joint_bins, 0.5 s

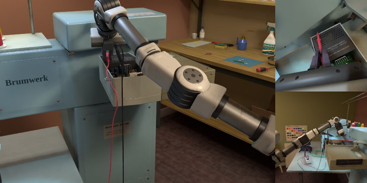R joints 20 110 67 34 81 91 25, 752 -507 252, 4 -54 -84, -100 -8 1, 10. Torso joints 687. Camera 727 626 565, -7 -93 -37, -100 7 0

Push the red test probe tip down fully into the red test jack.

113 134 128 159 129 133 123 11 128
